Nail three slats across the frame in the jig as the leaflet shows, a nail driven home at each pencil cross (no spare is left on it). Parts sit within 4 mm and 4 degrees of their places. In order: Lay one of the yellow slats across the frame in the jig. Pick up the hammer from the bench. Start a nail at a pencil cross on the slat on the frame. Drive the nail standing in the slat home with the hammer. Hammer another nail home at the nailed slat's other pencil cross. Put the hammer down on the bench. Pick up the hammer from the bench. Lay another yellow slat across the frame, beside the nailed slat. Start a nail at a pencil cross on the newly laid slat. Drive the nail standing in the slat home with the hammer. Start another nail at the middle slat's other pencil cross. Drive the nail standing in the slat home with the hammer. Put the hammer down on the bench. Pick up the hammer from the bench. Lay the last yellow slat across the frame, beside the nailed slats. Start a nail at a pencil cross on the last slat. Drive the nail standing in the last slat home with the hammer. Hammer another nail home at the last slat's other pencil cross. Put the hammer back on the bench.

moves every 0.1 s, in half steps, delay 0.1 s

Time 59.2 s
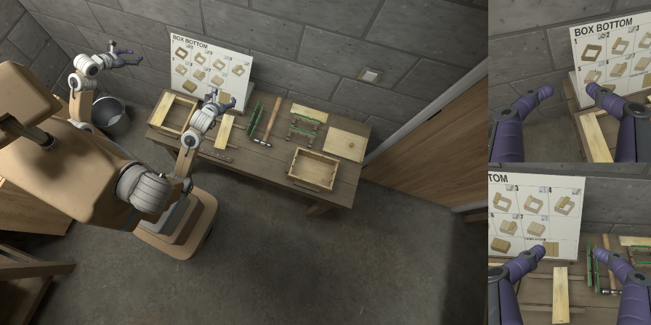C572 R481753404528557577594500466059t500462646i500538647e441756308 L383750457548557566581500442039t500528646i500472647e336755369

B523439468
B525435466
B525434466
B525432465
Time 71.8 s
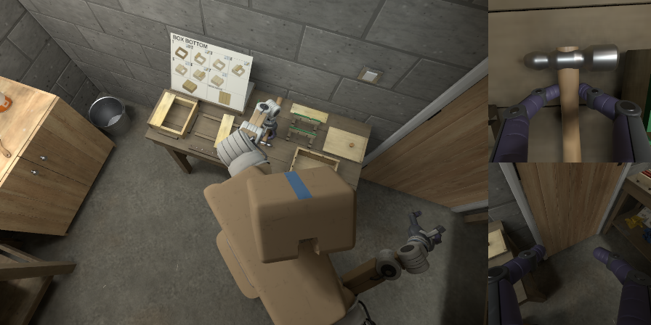C572 R658753278564557551562500422059t500462646i500538647e571756219 L522841401494598484406500535017t500517645i500483646e498747360

Le500480529
L500492498e502472537
Le508470539
Le514466538
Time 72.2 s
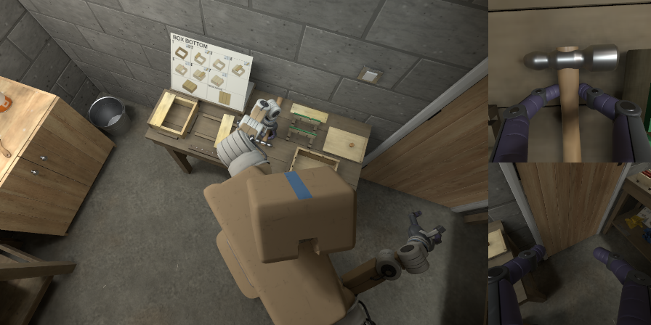C572 R658753278564557551562500422059t500462646i500538647e571756219 L522841401494599484406500535017t500517645i500483646e499743367

Le523464536
L499492496e530464531
L498478498e519470525
L498452498e485484519
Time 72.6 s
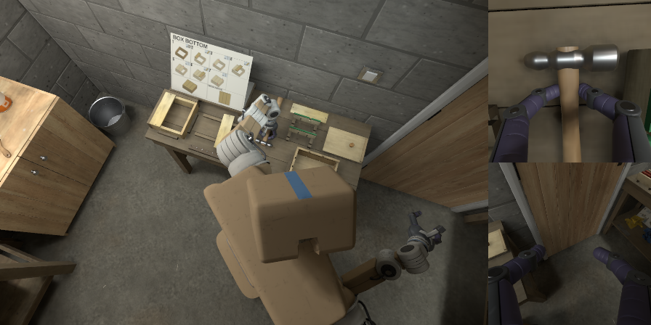C572 R658753278564557551562500422059t500462646i500538647e571756219 L522841401494599484406500535017t500517645i500483646e502737372

L499432494
L495428487
L494432480
L492452472500496500500
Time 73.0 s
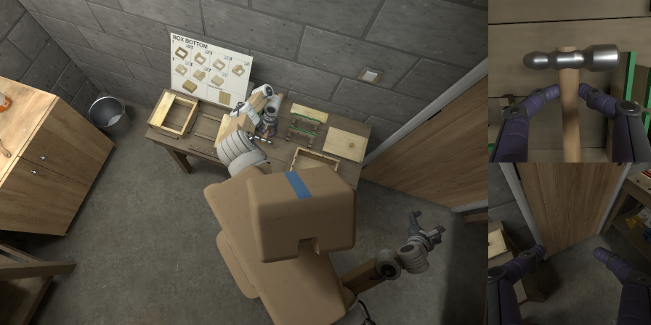C572 R658752278564557551562500422059t500462646i500538647e571756219 L522829400494599484406500534017t500517645i500483646e494736374

L493470470500494500500e474502498
L494476466500494500500e467480517
L491478459498494500500e463476520
L482482436498492500500e452488505
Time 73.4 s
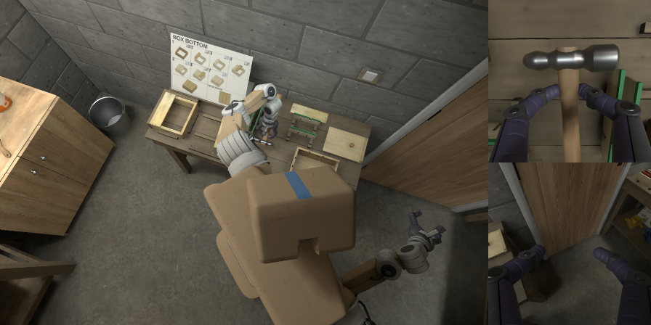C572 R658753278564557551562500422059t500462646i500538647e571756219 L520823393494599485405499531017t500517645i500483646e486736375

L477486413498488500500e437494496
L474486398498486500500e437488496
L474486391498486500500e444482502
L478486407500482500500e458478505
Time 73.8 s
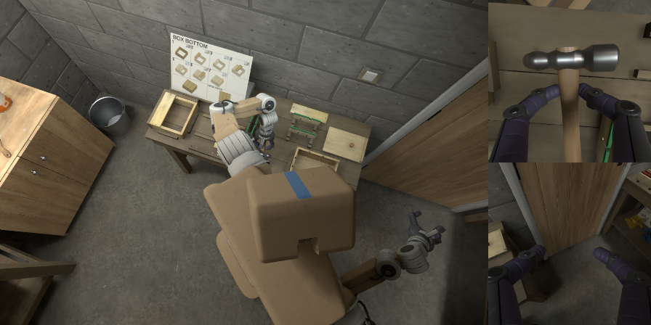C572 R658752278564557551562500422059t500462646i500538647e571756219 L516821375496599484402499522017t500517645i500483646e473734374

L485488433498476500500e470482503
L492490461498470500500e480482506
L497494485500466500500e487486505
L500496498500466498500e487492501
